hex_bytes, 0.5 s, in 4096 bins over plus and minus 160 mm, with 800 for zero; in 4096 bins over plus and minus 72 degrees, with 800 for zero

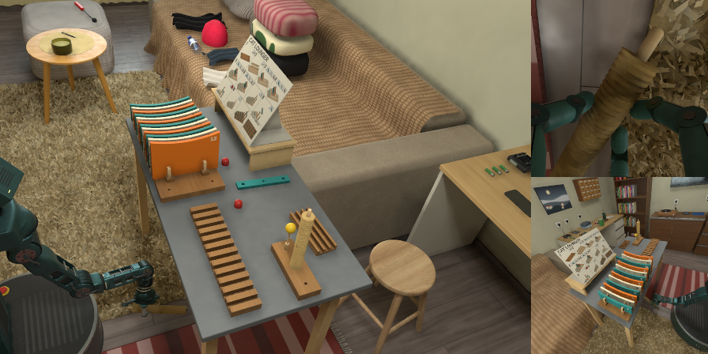R -328 1906 1198, -1 98 21, -4 -21 98, 36, tips 0 -38 154, 18 10 149, -17 10 149. Base. Camera 2014, 8 66 75, 99 -11 0

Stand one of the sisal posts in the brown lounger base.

80383071A800800800DC2800800800800800800800800800800800800
